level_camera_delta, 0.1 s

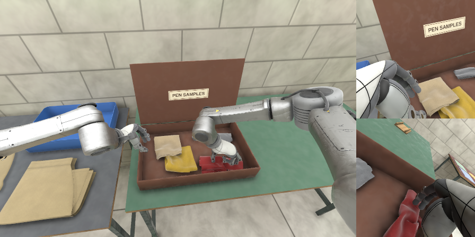R 208 639 394, 2 100 -4, 99 -2 -11, 71, tips 11 7 134, 25 95 135, 6 94 135, -11 44 72. L -132 517 392, 44 90 5, 12 0 -99, 35, tips 14 -25 134, 25 -76 135, 7 -76 135, -11 -44 72. Base. Camera 1511, 0 69 73, 100 0 0

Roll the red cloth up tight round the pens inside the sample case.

R500511498500501500501t500500500i500499500m500500500r500500500 L500500500t500500500i501500500r500500499 B500500500
